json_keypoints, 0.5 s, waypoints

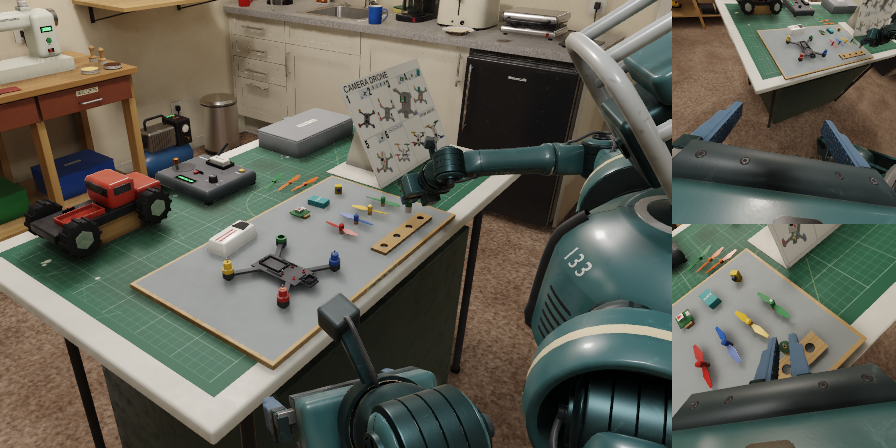R 506 -516 82, 53 -48 -70, -67 -74 0, 15. L 303 282 269, 59 -56 -58, -69 -72 -1, 110. Base. Camera 126 634 674, 39 -78 -48, -89 -45 1
{"right": {"points": [442.4, -458.4, 165.2, 517.7, -503.4, 81.6, 494.5, -529.1, 81.7]}, "left": {"points": [232.0, 349.0, 338.7, 257.7, 235.2, 267.9, 347.7, 329.1, 269.2]}, "base": [0.0, 0.0, 0.000]}

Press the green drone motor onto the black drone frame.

{"right": {"points": [539.5, -343.6, 178.0, 625.1, -355.4, 94.2, 620.1, -374.8, 94.2]}, "left": {"points": [232.3, 349.2, 338.6, 258.0, 235.4, 267.8, 348.0, 329.2, 269.1]}, "base": [0.0, -0.2, 0.000]}
